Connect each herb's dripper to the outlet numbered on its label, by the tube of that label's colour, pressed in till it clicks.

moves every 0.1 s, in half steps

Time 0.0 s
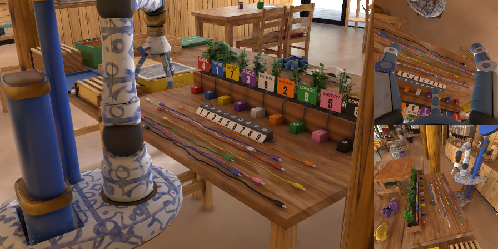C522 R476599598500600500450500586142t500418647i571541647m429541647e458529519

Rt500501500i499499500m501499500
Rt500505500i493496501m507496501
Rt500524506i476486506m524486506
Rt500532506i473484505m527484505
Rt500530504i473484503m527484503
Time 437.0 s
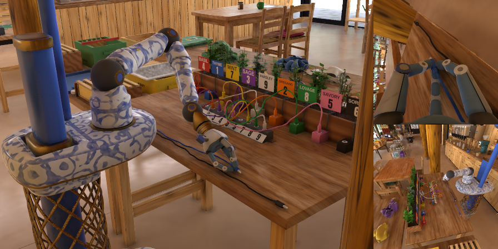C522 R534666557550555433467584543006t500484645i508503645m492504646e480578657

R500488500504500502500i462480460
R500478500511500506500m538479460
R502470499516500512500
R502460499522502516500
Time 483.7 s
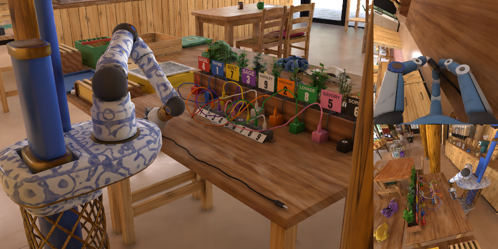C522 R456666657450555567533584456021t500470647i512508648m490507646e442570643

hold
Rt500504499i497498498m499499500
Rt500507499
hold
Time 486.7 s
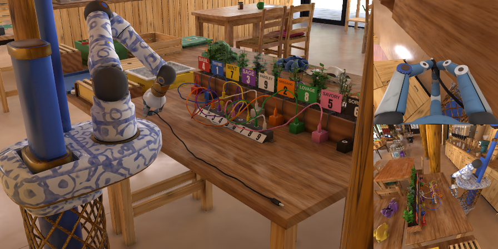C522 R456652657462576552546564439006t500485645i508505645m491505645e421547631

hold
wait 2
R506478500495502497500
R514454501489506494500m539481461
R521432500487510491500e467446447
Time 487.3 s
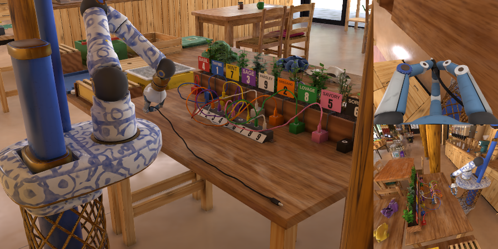C522 R457648657464579550546561436006t500485645i508505645m491505645e419543627

R530418501484512487500e460446439
R541408502480514486500e460452439
R554408501477516486500e469468452
R574424502476518484500e486492483
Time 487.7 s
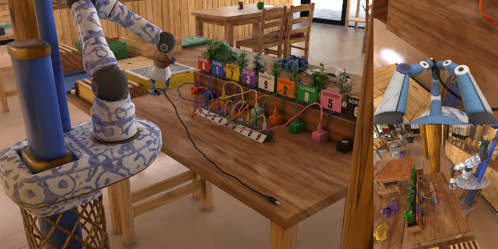C522 R468628657478589539543545422006t500486645i508505645m492505645e412533615

R592440505476518484500t500529480i461480460e505512515
R603462506476518484500
R609476504477518486500
R612482504478516487500
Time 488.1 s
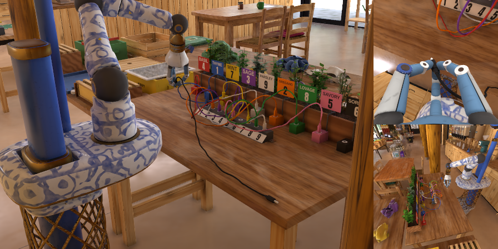C522 R487621657491596527537528411006t500486645i508505645m492505645e417537621

R612484504478516487500e559540552
R612484504478516487500e563546551
R612484504478516487500e569546546
R610486502480516489500e578544538
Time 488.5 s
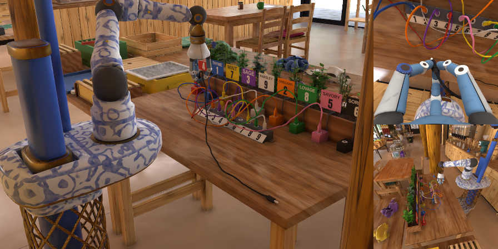C522 R514617657502600509527508404006t500486645i508505645m492505645e431546632

R612486504480516489500e586546532
R610484505478516490500e595548524
R610486505478516490500e602550514
R612494504478516490500e613552505
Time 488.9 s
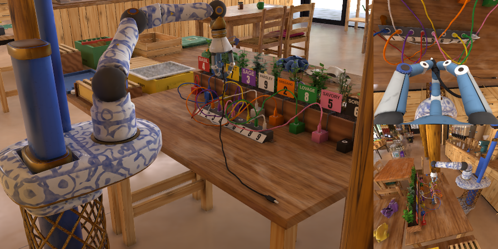C522 R537614657509599491515490402006t500486645i508505645m492505645e451556637

R609508504479514491500e620556494
R592542502485510495500e606562491
R569576501489508496500
R540598500493504501500
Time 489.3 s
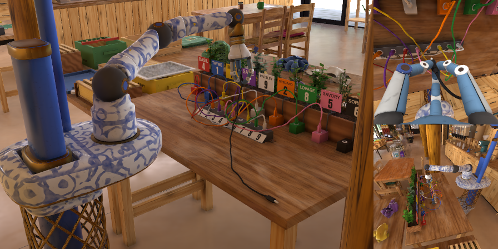C522 R555625657510597478506477403006t500486645i508505645m492505645e474569635

R519604497497502503500t500528481i461480459m539481460
R501598492497502505500
R490584488494502508500
R484564485494502508500
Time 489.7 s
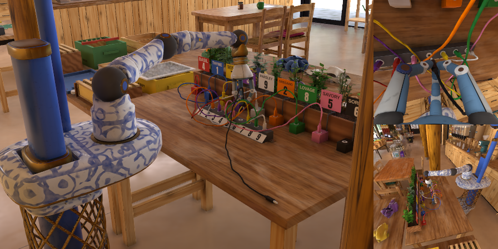C522 R555642655506596474506474404006t500486645i507505645m492505645e478580636

R481544484494502508500
R485522492497502505500
R493508498
hold
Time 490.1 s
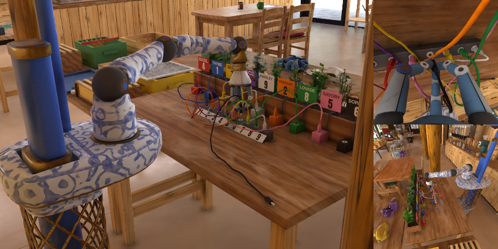C522 R553649653502596472506472404006t500486645i507505645m492505645e478582636

R500498500
hold
Ri460480458m540481460
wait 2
R500506500
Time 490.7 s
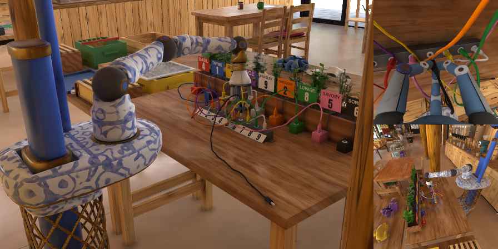C522 R553649653502596472506472404006t500486645i507505645m492505645e478582636

R500512500499500498500e501516504
R501514502
R498514501t500530478i463478461m537478462
R499512498
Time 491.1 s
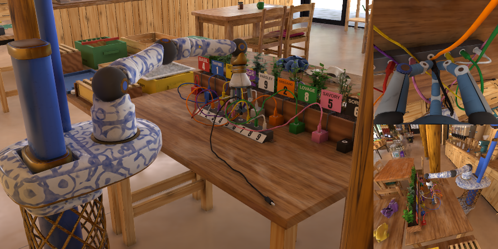C522 R553651653502596471506471404006t500486645i507505645m491505645e477585637

R497510497
R497508497
R499508498
R500508497
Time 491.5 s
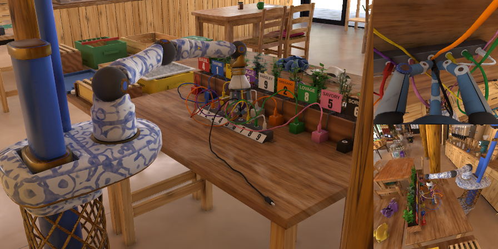C522 R552653653502596471506471404006t500486645i508505645m491505645e477585637

R502510499
R500510500
R500512500
R500512500
